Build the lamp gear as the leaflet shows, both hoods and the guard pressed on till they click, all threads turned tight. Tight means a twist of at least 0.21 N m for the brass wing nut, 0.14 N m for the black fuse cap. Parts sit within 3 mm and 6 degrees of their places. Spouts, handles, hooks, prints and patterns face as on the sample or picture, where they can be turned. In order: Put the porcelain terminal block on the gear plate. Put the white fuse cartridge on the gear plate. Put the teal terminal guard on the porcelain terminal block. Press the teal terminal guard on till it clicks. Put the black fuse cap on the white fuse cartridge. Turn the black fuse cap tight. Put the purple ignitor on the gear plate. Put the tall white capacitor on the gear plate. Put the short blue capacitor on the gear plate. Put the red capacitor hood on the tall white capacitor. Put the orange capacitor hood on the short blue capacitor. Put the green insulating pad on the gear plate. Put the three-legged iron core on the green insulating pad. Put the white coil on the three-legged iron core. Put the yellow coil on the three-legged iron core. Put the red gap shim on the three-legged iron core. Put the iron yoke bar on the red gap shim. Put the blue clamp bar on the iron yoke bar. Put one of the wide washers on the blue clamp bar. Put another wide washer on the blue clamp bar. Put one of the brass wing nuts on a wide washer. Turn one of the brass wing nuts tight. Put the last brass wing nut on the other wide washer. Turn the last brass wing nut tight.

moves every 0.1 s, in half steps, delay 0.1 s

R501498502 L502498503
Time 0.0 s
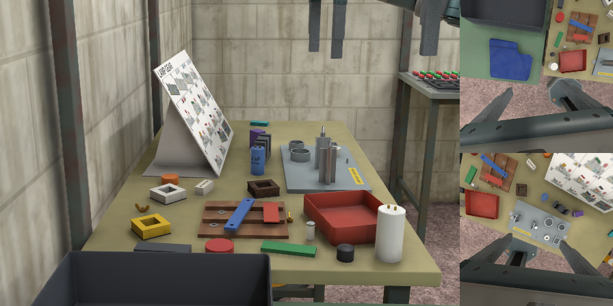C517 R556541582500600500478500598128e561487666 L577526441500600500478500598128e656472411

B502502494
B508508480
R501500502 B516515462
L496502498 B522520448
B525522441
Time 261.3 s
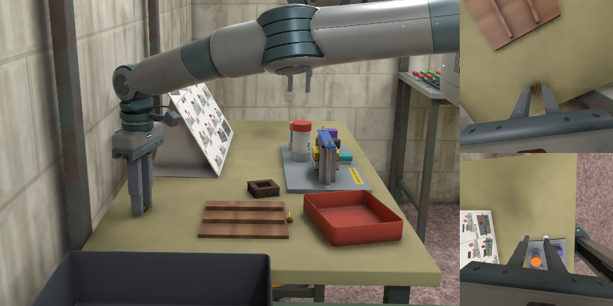C517 R550575647500600500596500473040e611509707 L454613519500600500465500406028e525522477

L503498498500500500479
hold
hold
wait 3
L503488498
L504474500
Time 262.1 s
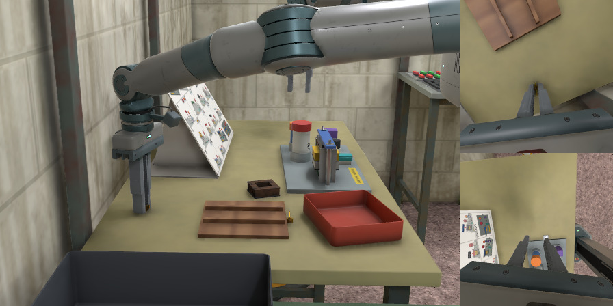C517 R550575647500600500596500473040e611509707 L454613519500600500465500406012e525522477

L515458505500502500500
L535448516500506500500
L560444529500510500500
L588448545502516499500e503440463
L607452554502518499500e504440467
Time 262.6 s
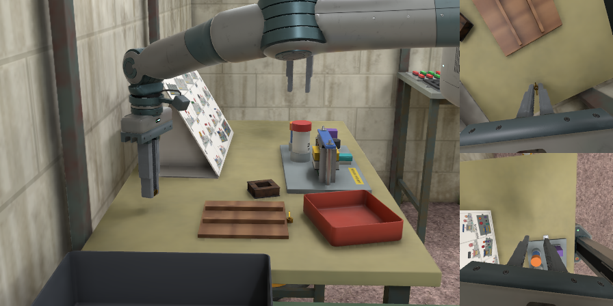C517 R550575647500600500596500473040e611509707 L460605522499600500462499408012e525515473

L618456560501520497500
L621458562501522497500
L623460564501522497500
L623462564501522497500
L623464564501522497500
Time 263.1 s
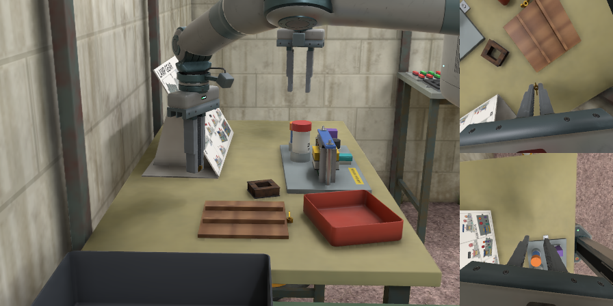C517 R550575647500600500596500473040e611509707 L486595537499600500447500415012e527501466

L623464564499522498500
L623464564500522500500
L623464564500522500500
L624464566501522497500e502462546
L623464564501522497500e501466553
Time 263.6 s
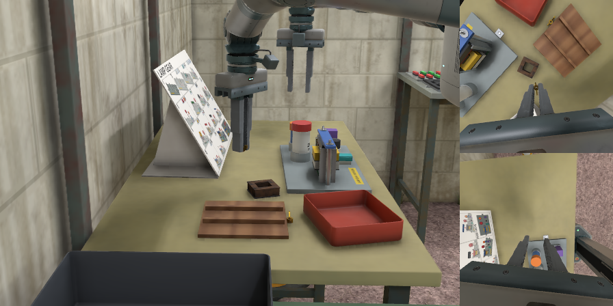C517 R550575647500600500596500473040e611509707 L509589550499600500435499424012e527494470

L623462564501522497500e503466559
L623464564502522499500
L623466561500522500500
L623470564500522500500
L620470568499524498500
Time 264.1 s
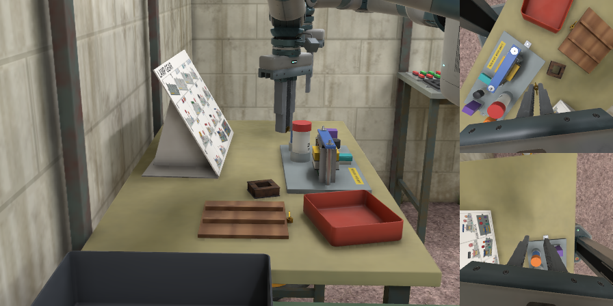C517 R550575647500600500596500473040e610509707 L536581565499600500423499436012e528485485

L612472570501524497500
L599478571501526497500
L579492565502524499500
L557510552500520500500
L537522534
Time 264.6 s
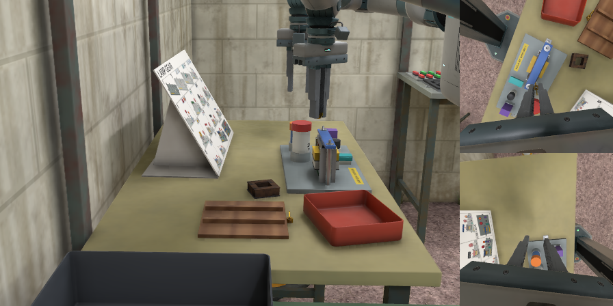C517 R550575647500600500596500473040e610509707 L555578580500600500413500451012e531483503

L520526518502506499500
L510520505
L504512500
hold
hold
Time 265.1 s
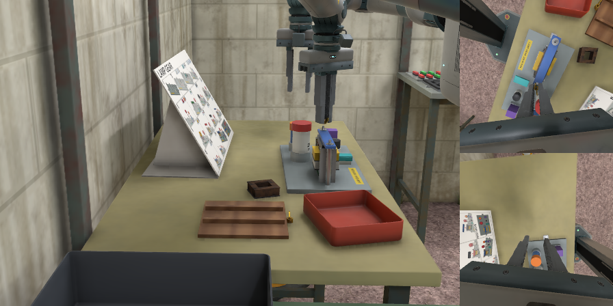C517 R550575647500600500596500473040e610509707 L558582582500600500412501453012e531486506

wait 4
L501498497
L501500497498502501500
L499504498
L502506499e501498506
L502508499
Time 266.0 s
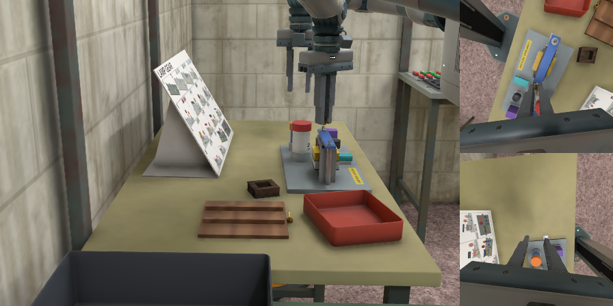C517 R550575647500600500596500473040e610509707 L558583582500600500411500454012e531487507

L501510497
L501512497
L501510497
hold
L502502496
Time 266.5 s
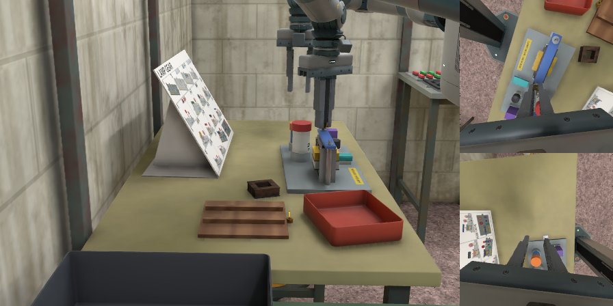C517 R550575647500600500596500473040e610509707 L558585582500600500411500454012e531487508

hold
hold
L502502496500546500500
L501502497500594500500
L501502497500630500500
L501502497500642500500
